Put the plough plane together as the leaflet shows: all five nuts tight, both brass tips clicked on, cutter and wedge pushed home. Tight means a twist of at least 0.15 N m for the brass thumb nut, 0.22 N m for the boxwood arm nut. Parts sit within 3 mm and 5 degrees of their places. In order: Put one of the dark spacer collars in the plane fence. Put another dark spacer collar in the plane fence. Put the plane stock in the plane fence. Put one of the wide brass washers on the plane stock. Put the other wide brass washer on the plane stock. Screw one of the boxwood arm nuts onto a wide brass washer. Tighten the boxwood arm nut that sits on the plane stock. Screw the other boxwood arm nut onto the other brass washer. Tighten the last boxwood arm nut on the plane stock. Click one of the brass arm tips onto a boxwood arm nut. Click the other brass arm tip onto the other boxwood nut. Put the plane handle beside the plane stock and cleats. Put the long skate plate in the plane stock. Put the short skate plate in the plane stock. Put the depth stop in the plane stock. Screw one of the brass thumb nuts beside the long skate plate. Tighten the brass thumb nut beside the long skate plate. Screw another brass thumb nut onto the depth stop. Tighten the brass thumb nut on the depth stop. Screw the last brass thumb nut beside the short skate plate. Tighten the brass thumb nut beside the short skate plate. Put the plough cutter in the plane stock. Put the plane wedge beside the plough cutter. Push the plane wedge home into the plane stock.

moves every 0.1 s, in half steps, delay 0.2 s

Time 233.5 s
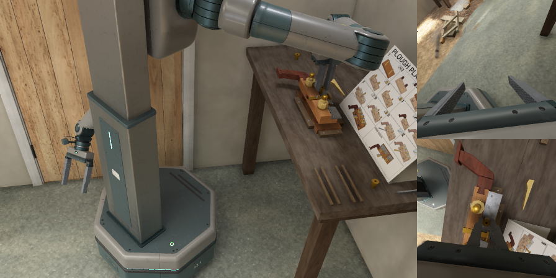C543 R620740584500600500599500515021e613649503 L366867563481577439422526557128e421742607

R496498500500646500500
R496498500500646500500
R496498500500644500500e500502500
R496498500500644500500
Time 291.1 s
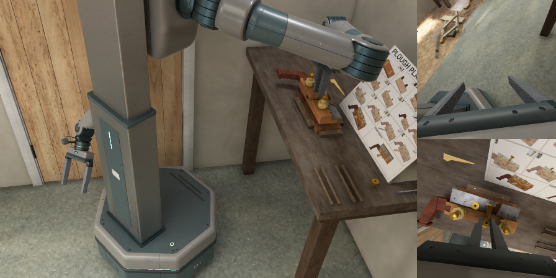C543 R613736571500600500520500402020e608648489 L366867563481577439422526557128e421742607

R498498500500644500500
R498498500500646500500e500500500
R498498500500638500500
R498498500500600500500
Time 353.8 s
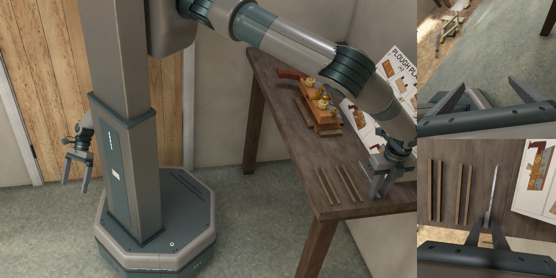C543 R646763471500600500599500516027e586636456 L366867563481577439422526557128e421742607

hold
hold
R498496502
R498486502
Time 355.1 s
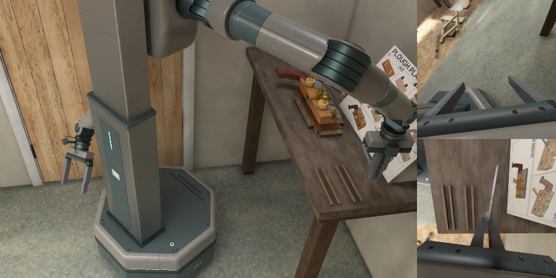C543 R641748480501600500600499497011e579629451 L366867563481577439422526556128e421742607

R448432583502548502500
R448434585502548502500
R448440587500546502500
R448446587500548500500
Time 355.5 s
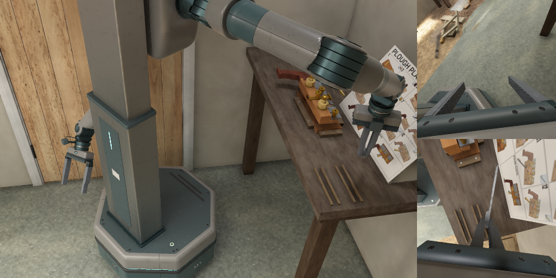C543 R633736494501600499596499470011e576625448 L366867563481577439422526557128e421742607

R446454589500548500500
R446462591502548500500
R444472595502546500500
R442480597502546500500
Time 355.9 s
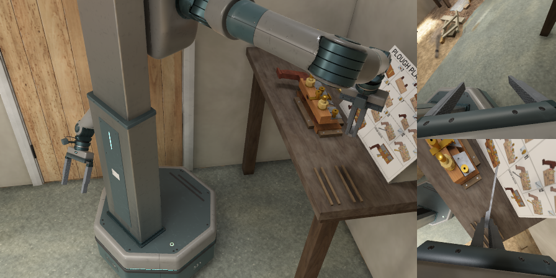C543 R625727509500600499584499445011e576625449 L366867563481577439422526557128e421742607

R441488600500548500500
R439494600500548502500
R439496602500548502500
R441498602500548500500
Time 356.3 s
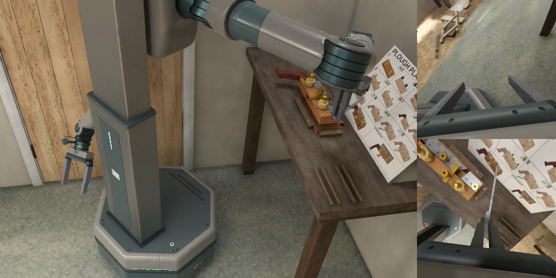C543 R615724525501600499566499425011e582629452 L366867563481577439422526557128e421742607

R441498602502548500500
R439498602502548500500
R439498602502548500500
R439498602500546500500e560554588
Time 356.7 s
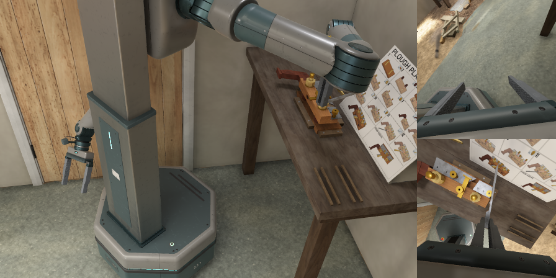C543 R606724542500600499543499410011e591637461 L366867563481577439422526557128e421742607

R439498600500546500500
R439496600500546500500
R439496600500548500500
R439496602500548500500
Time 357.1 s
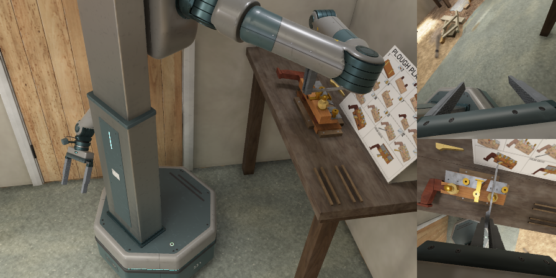C543 R596724559500600500517500402011e601646475 L366867563481577439422526557128e421742607

R439498602500548500500
R439498602500548500500
R439498600500548500500e529544629
R439498600500548500500
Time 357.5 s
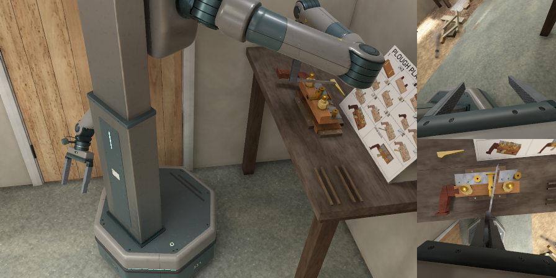C543 R587724576499600500490499401011e609656494 L366867563481577439422526556128e421742607

R442504593502546498500
R446516585500544498500
R456546567500534500500
R467574551500522500500
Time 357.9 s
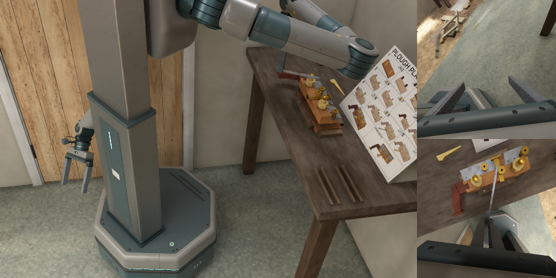C543 R577724592499600500463499407011e613664516 L366867563481577439422526556128e421742607

R479596529502512500500
R488602514
R496586502e482538496
R498560500
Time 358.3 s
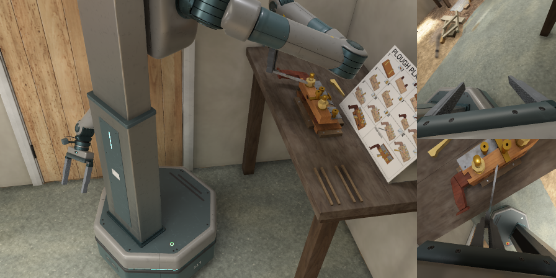C543 R571735602499600499449499414011e611673528 L366867563481577439422526556128e421742607

R498532500
hold
hold
hold
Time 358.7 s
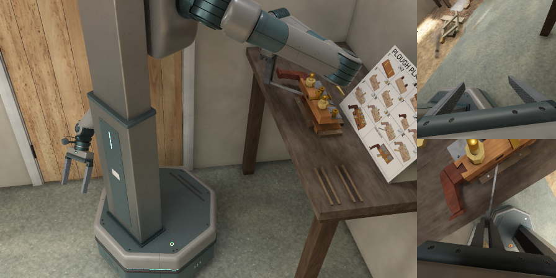C543 R571747603499600500448500415011e609679527 L366867563481577439422526557128e421742607

hold
hold
hold
R500496498
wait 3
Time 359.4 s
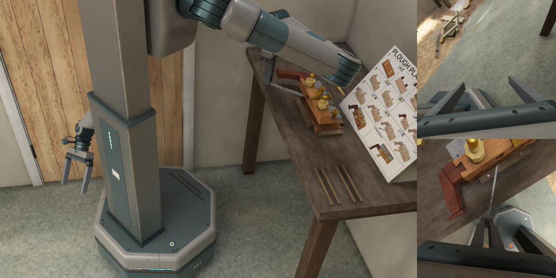C543 R571747602499600500448500415011e609679527 L366867563481577439422526556128e421742607

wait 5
R502498496498500498500
R508496492
R512496490
R516496488
R518498488
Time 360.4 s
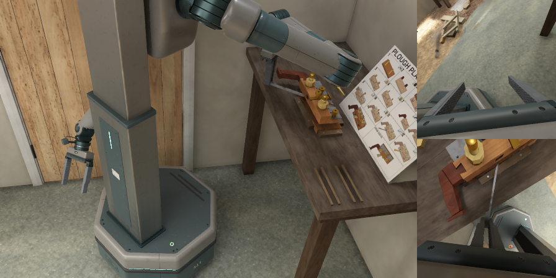C543 R572747602500600500448500415011e609679526 L366867563481577439422526556128e421742607

R520498485
R528498483
R537498479
R545498475
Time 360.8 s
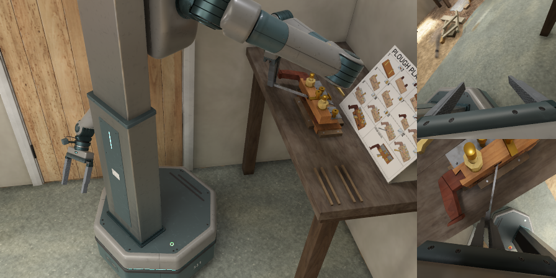C543 R575747600500600499448500415011e609677523 L366867563481577439422526557128e421742607

R551498471
R553498469
R555498469
R555498469
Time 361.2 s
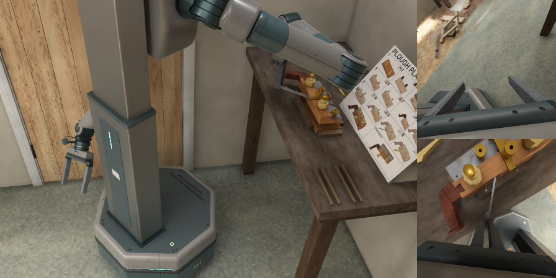C543 R582747596500600499448499415011e610674517 L366867563481577439422526556128e421742607

R553498469
R545498473
R535496479e501478474
R528496483
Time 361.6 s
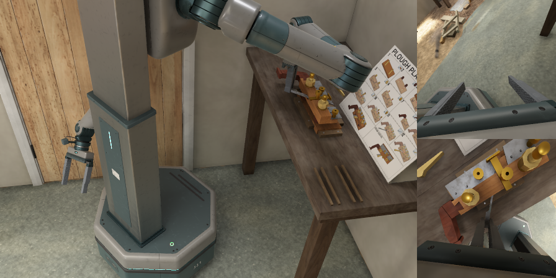C543 R591747591500600499448499415011e610671509 L366867563481577439422526556128e421742607

R522496487
R516498490
R514498492
hold
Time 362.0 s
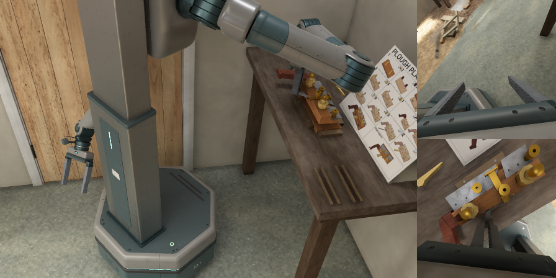C543 R597747587500600499448499415011e610668505 L366867563481577439422526557128e421742607

hold
hold
hold
R504498498500500498510
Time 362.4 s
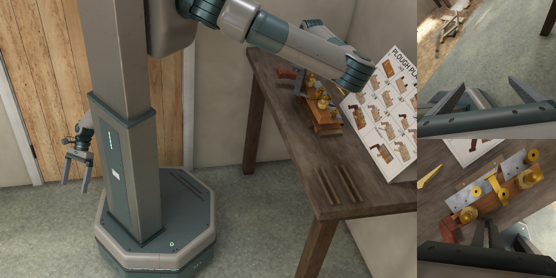C543 R598747586499600500448499415011e609667504 L366867563481577439422526556128e421742607

R504498498500500498509
R500496500
R496486500
R496470502
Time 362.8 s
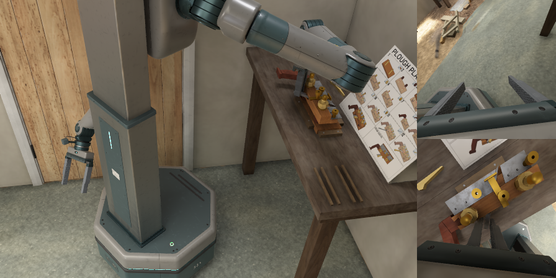C543 R599747586500600500448499415020e609667504 L367867563481577439422526557128e421742607

R496440500
R498412500
R498388502
R502378504
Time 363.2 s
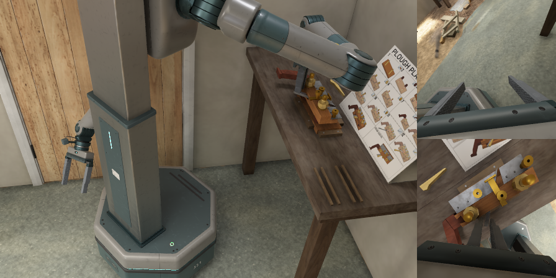C543 R599741586500600500448500415020e610665503 L366867563481577439422526557128e421742607

R519388520500508500500
R537410537500518500500e517466536
R560448559500532500500e517482558
R578484574498540500518
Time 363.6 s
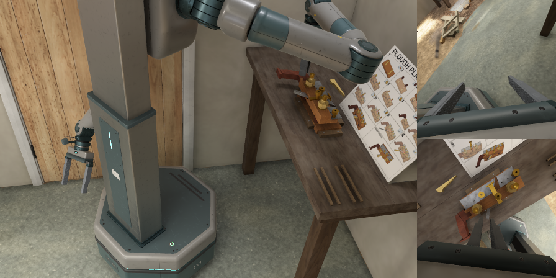C543 R601723588500600500446500416020e612658504 L366867563481577439422526557128e421742607

R582518580500544500500
R584542580500546500500
R580560578500548498500
R580572576500548498500
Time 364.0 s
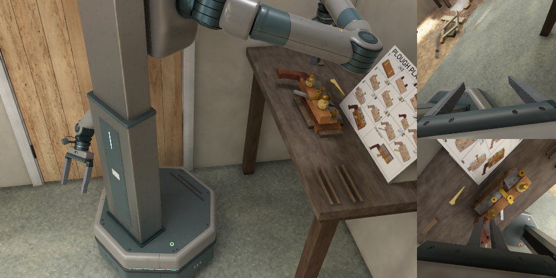C543 R614721600499600499429499430020e614657514 L366867563481577439422526556128e421742607

R578578574500548498500
R578582574500546498500
R578582574500546496500
R576580572500546496500
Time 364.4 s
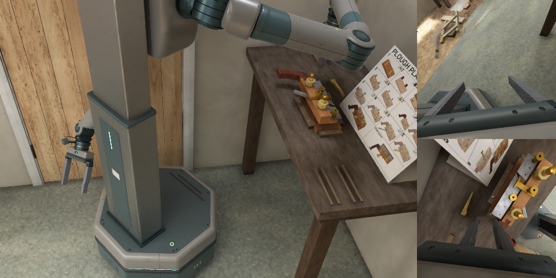C543 R628732612498600499412498452038e615663528 L366867563481577439422526557128e421742607

R570576566502544496500
R559570555502538496500
R539558537502526496500
R523546519
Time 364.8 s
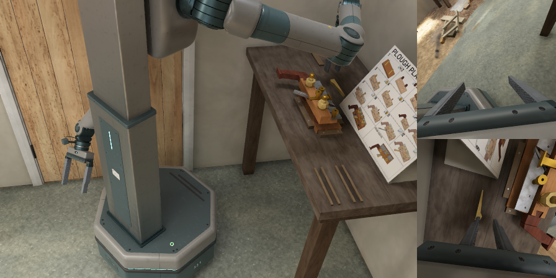C543 R640745624498600499403498476038e612669544 L366867563481577439422526556128e421742607

R508528508
hold
hold
hold
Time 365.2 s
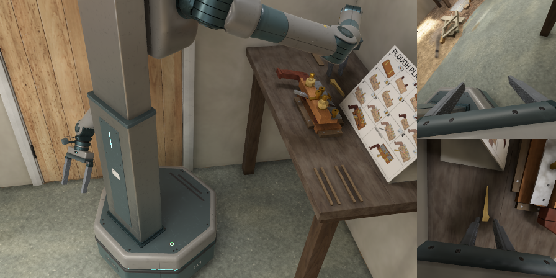C543 R644753628499600499401499484038e610673551 L366867563481577439422526557128e421742607

hold
R500510500
R500522500
R500536500
R500544500
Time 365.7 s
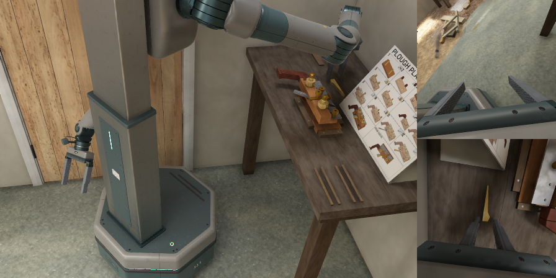C543 R645753628500600500401500484038e610673551 L366867563481577439422526556128e421742607

R498542500
R498532500
R498516500
hold
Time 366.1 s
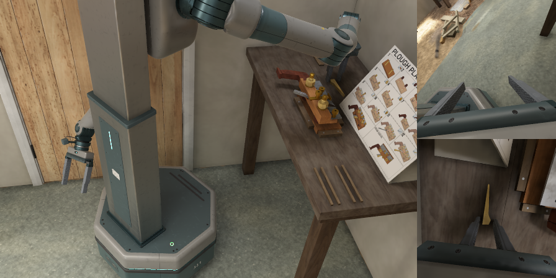C543 R645760628500600499401499484038e608676553 L366867563481577439422526556128e421742607

hold
R498500498500500500462
hold
hold
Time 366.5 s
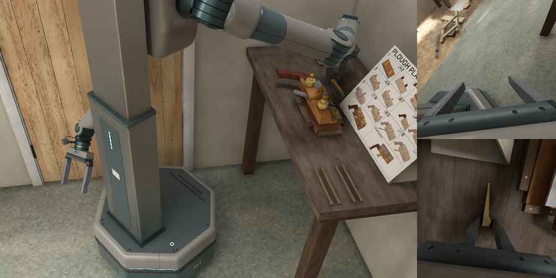C543 R645762628500600500401500484038e608677554 L366867563481577439422526557128e421742607

hold
R496492500
R496478500
R494456498500498500500
R486434492500494500500
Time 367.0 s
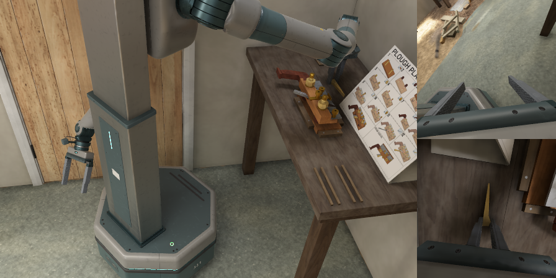C543 R645762628500600500401500484021e608677553 L366867563481577439422526557128e421742607

R472414485500486500500
R453400473500476500500e527452443
R437390464500466500500e526450435
R427384458500462502500
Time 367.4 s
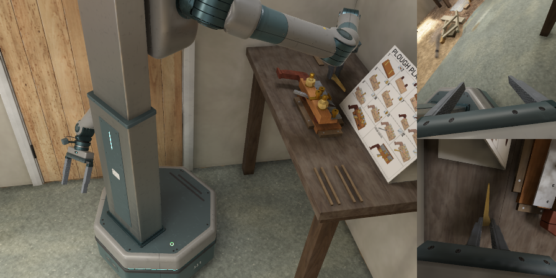C543 R643754627500600500402500481021e610674549 L366867563481577439422526556128e421742607

R423384456498460502500
R419388454498460502500
R409410450498460502500
R394444441498460502500
